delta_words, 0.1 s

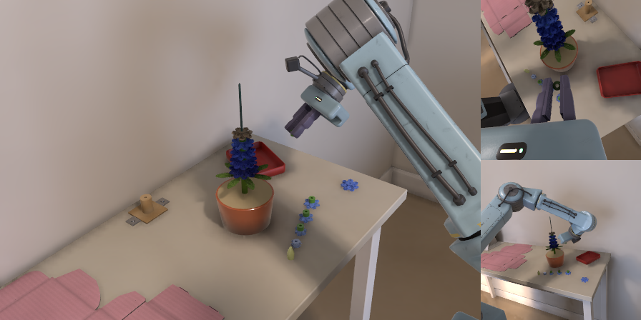R 81 484 888, -70 64 -33, -43 -1 90, 12. Camera 665, -2 53 85, 100 4 0

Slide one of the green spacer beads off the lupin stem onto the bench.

R right 21 down 47 away 11 tipaway 0 close 3
